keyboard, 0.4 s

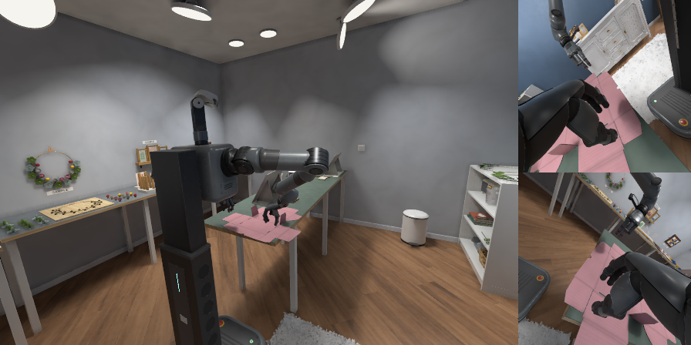R 47 537 1165, -6 100 8, -78 -10 62, 44, tips 17 16 124, 26 77 125, 6 77 124, -13 40 67. L -243 533 1380, 8 100 -5, -78 10 62, 44, tips 17 -16 124, 26 -77 125, 6 -77 124, -13 -40 66. Base. Camera 649, -1 20 98, 100 4 0

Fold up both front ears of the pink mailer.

R> x1 L> z6 thumb 0 11 1 index 1 -13 1 middle 0 16 -11
